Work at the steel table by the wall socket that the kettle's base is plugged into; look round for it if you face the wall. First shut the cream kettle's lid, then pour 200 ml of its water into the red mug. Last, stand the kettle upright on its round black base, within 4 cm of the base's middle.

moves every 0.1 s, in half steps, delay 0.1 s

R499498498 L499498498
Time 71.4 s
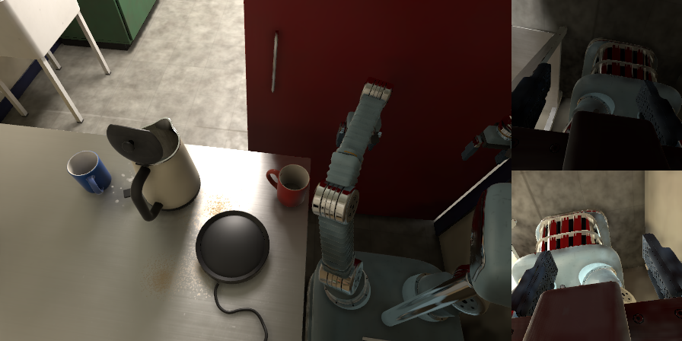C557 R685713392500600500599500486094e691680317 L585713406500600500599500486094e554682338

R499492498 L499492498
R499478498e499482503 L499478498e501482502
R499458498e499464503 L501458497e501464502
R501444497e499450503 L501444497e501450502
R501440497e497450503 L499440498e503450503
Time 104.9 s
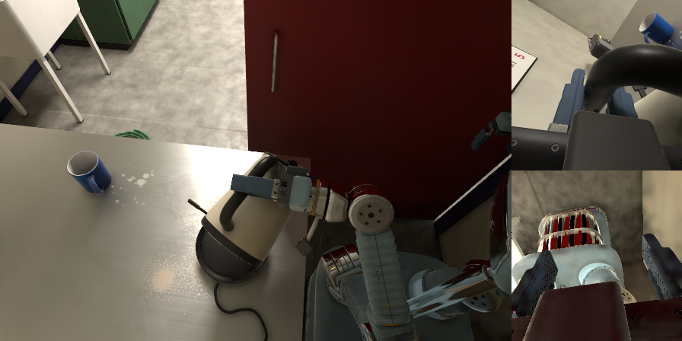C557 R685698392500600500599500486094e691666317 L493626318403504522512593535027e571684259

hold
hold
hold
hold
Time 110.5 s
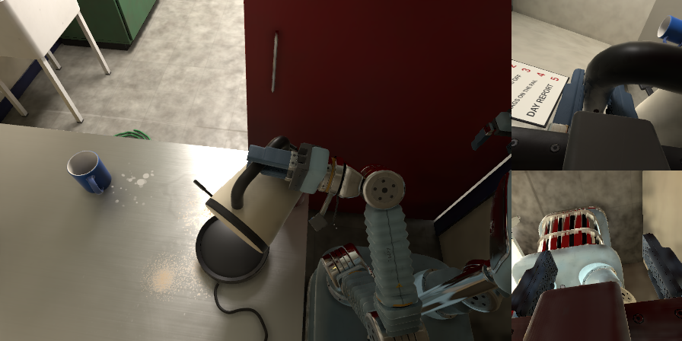C557 R685698392500600500599500486094e691666317 L499619328402493521496599513027e573680263

hold
hold
hold
hold
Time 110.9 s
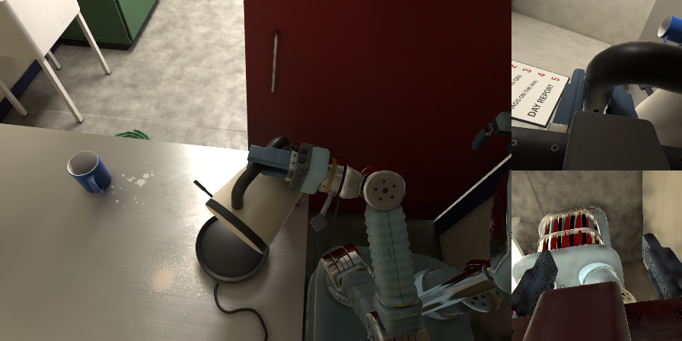C557 R685698392500600500599500486094e691666317 L499619328403493521496599513027e573681263

hold
hold
hold
hold
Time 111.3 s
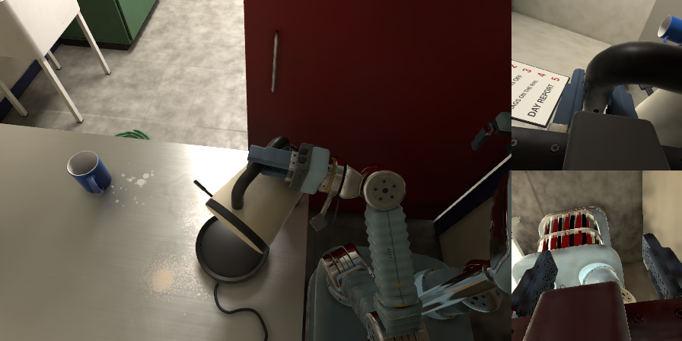C557 R685698392500600500599500486094e691666317 L499619328403493521496599513027e573681263

hold
hold
hold
hold
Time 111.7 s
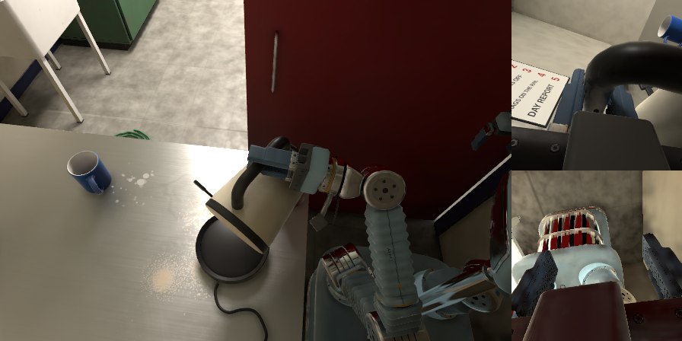C557 R685698392500600500599500486094e691666317 L499619328403493521496599513027e573681263

hold
hold
hold
hold
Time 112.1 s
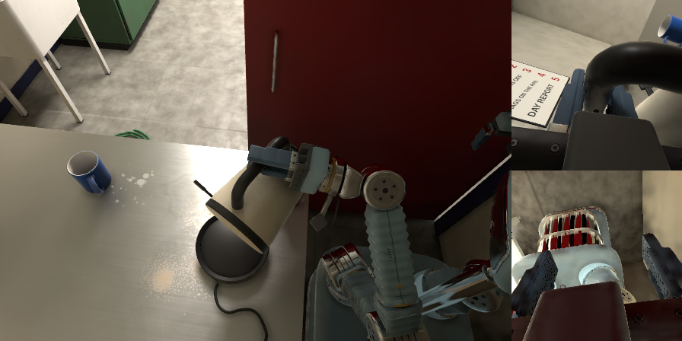C557 R685698392500600500599500486094e691666317 L499619328403493521496599513027e573681263

L504492500497500503500
L505490502495500504500
L509488505493500505500
L507488506493500505500
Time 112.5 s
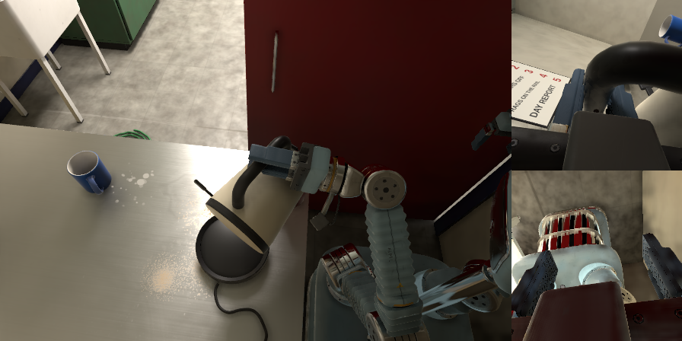C557 R685698392500600500599500486094e691666317 L500618328403492521494599511027e574680263

L507488506494500507500
L507488506494502507500
L509488505
L509488505495500504500
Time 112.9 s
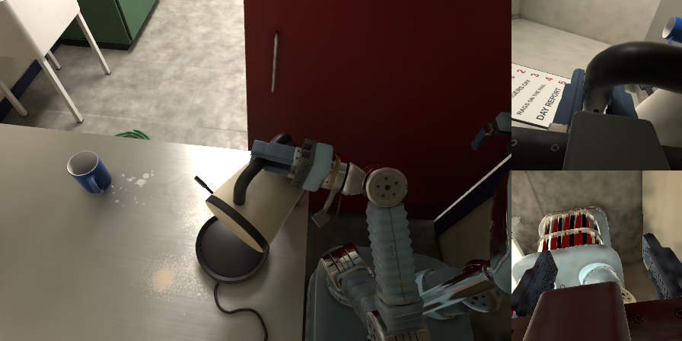C557 R685698392500600500599500486094e691666317 L501617330403490522492599509027e574680264

L506490504
L503492501495500504500
hold
hold
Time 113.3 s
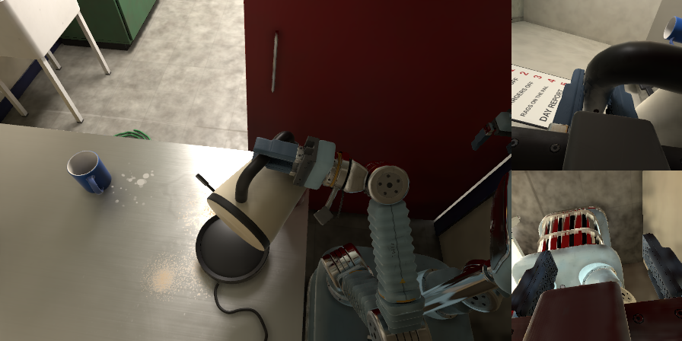C557 R685698392500600500599500486094e691666317 L502617331403489522491599507027e574680264

hold
hold
hold
hold
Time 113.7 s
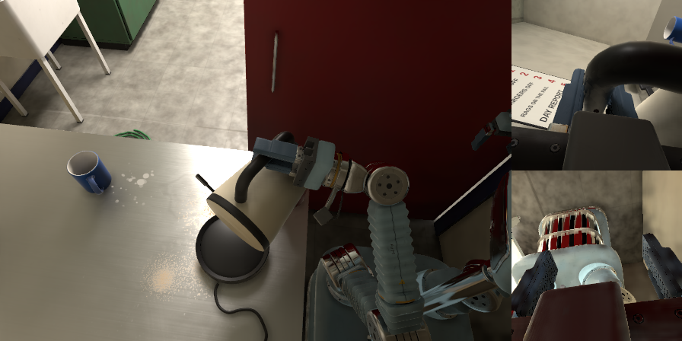C557 R685698392500600500599500486094e691666317 L502617331403489522491599507027e574680264

hold
hold
hold
hold
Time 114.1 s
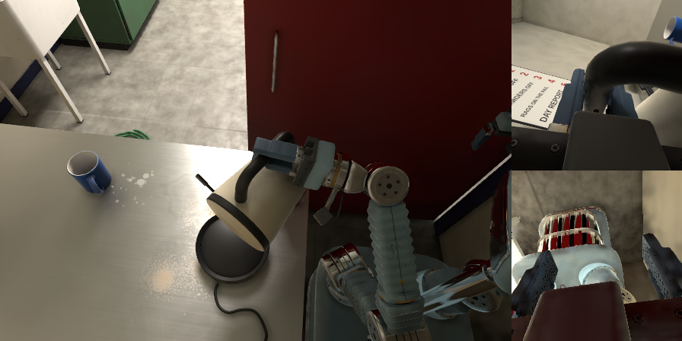C557 R685698392500600500599500486094e691666317 L502617331403489522491599507027e574680264

hold
hold
hold
hold
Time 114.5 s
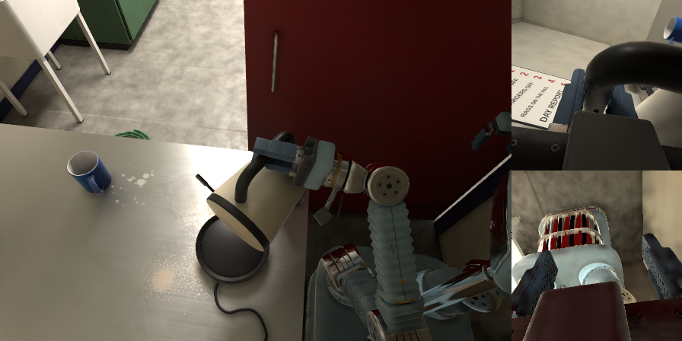C557 R685698392500600500599500486094e691666317 L502617331403489522491599507027e574680264

hold
hold
hold
hold
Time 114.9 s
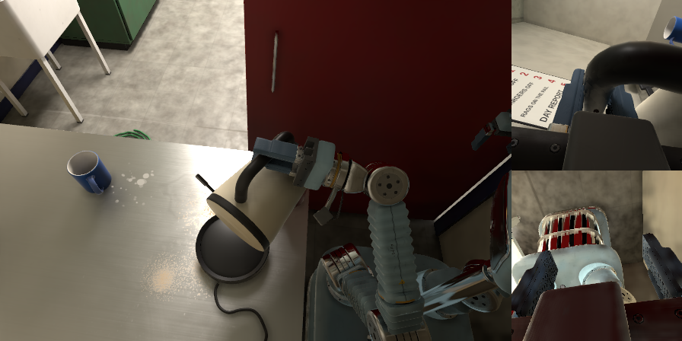C557 R685698392500600500599500486094e691666317 L502617331403489522491599507027e574680264

hold
hold
L488504483510500493500
L474516465522500484500
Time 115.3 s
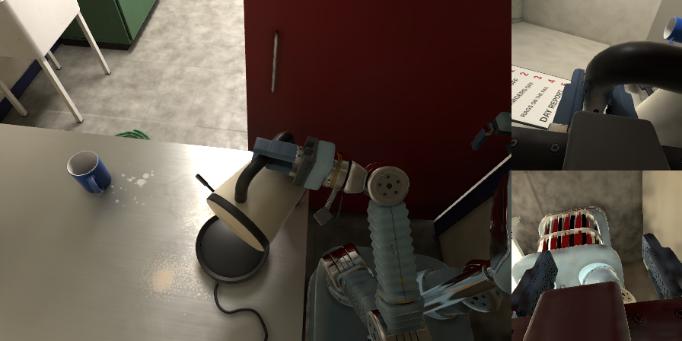C557 R685698392500600500599500486094e691666317 L501617330403490522492599509027e574680264

L464526452529500477500
L461528449528500475500
L464524452528498475500
L465520454529498477500
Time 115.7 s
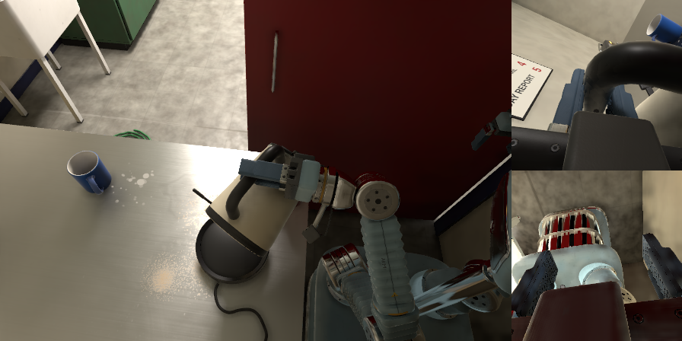C557 R685698392500600500599500486094e691666317 L494624321402503521509595529027e572682261

L468512455529498477500
L465506454529500477500
L465502454530500474500
L462506453533498475500
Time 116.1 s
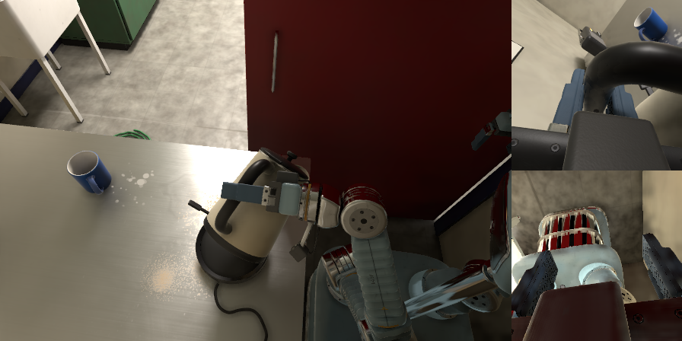C557 R685698392500600500599500486094e691666317 L487626313404514523524585546027e568683260

L464514457533492475500e477500503
L466520460532486478500
L468524466530482478500
L473528468529478481500
